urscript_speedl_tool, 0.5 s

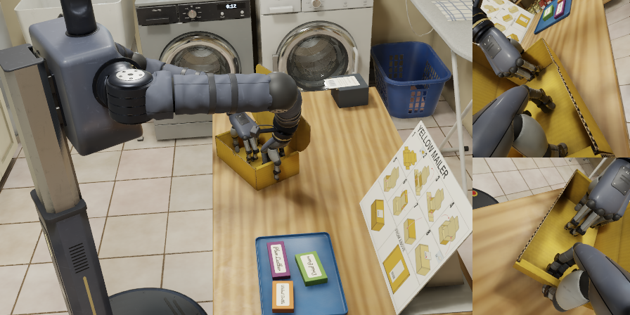R 45 1058 1511, 9 95 -31, -47 32 82, 5, tips 15 36 123, 22 55 123, 5 57 124, -10 45 58, -22 42 51. L -45 1067 1654, 1 100 -1, -57 1 82, 59, tips 15 -9 124, 24 -83 125, 6 -84 125, -10 -40 65, -21 -39 59. Base. Camera 1084, -4 55 84, 100 7 0

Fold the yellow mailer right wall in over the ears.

speedl(in_tool([0.002, -0.004, -0.017, 0.13, -0.03, 0.01]), a=5) # right
rq_move(255) # right
set_thumb([-0.008, -0.038, 0.025]) # right
set_index([0.005, 0.021, 0.009]) # right
set_middle([0.003, 0.018, 0.008]) # right
set_ring([0.000, 0.000, 0.000]) # right
set_little([0.000, 0.000, 0.000]) # right
speedl(in_tool([0.000, 0.000, 0.000, 0.00, 0.00, 0.00]), a=5) # left
rq_move(101) # left
set_thumb([0.000, 0.000, 0.000]) # left
set_index([0.000, 0.000, 0.000]) # left
set_middle([0.000, 0.000, 0.000]) # left
set_ring([0.000, 0.000, 0.000]) # left
set_little([0.000, 0.000, 0.000]) # left
set_base([0.000, 0.000, 0.000])
